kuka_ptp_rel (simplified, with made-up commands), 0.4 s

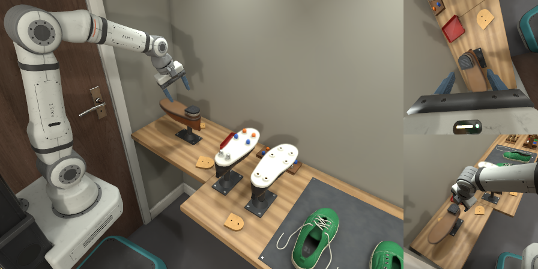R joints 13 5 111 -7 43 -70, 546 -131 289, 33 -16 -93, -82 45 -37, 76. Torso joints 437. Camera -224 -668 778, 70 39 -60, 48 -88 -1

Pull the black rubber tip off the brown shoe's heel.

PTP_REL {A1 0.85, A2 3.09, A3 -1.23, A4 1.81, A5 -1.63, A6 14.77}
